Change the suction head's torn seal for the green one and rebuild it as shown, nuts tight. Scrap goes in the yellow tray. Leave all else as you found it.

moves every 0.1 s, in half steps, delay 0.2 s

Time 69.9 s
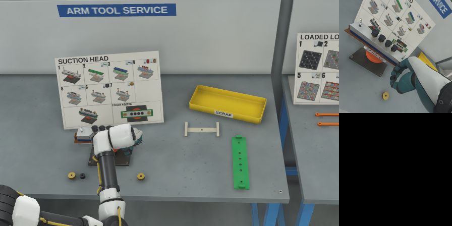C545 R439825515500600500504500600012t515534624i523560625m507561625r490542556l479541552e435794412

R497580478
R496558491
R498538497499500498500
R497518499
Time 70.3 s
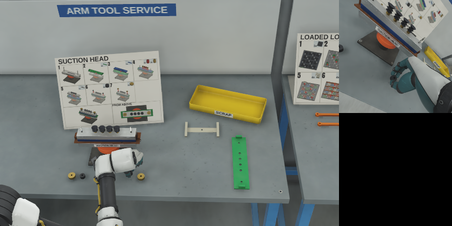C545 R439842509500600500504500600013t515533624i524560625m506561624r490543556l478541551e430799405

hold
hold
hold
hold
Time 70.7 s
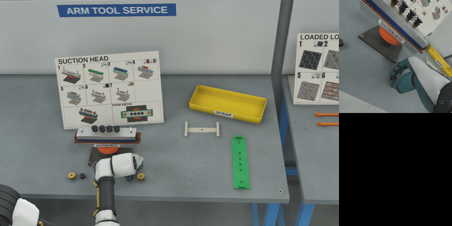C545 R439845509500600500504500600013t515533624i524560625m506561624r490543556l478541551e429800405

R498496501
R499496503
hold
hold
hold
